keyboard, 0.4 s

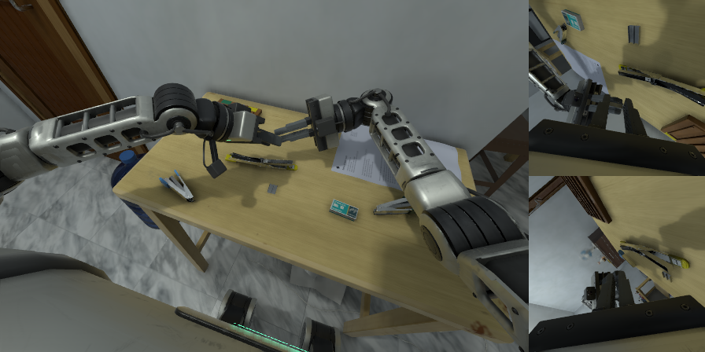R 37 335 376, -95 27 -12, 30 86 -42, 7. L 15 331 354, 73 61 32, -66 51 55, 24. Base. Head 18 52. Camera 420, 0 79 61, 100 0 0

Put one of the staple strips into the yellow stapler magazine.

R> r1 z15 L> x2
